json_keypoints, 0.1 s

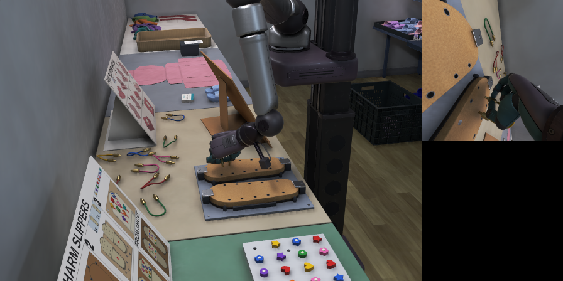R 338 241 58, 5 -67 -74, 100 8 0, 1, tips 17 34 107, 19 54 109, 7 45 62, -10 43 55, -22 42 51. Base. Camera 495 1451 689, -10 -90 -42, -99 13 -4
{"arm": {"points": [331.8, 321.4, 147.5, 327.4, 240.6, 58.3, 348.5, 242.3, 58.3], "thumb": [17.0, 33.7, 107.0], "index": [19.0, 54.4, 108.6], "middle": [6.6, 45.3, 62.0], "ring": [-10.1, 42.8, 55.5], "little": [-22.0, 41.8, 50.6]}, "base": [0.0, 0.0, 0.000]}

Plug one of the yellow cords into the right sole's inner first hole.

{"arm": {"points": [332.4, 334.5, 140.6, 329.9, 247.0, 57.9, 349.9, 248.6, 58.1], "thumb": [16.3, 39.8, 103.8], "index": [20.7, 44.3, 102.3], "middle": [6.6, 45.1, 62.2], "ring": [-10.6, 42.3, 55.8], "little": [-21.4, 41.0, 51.2]}}
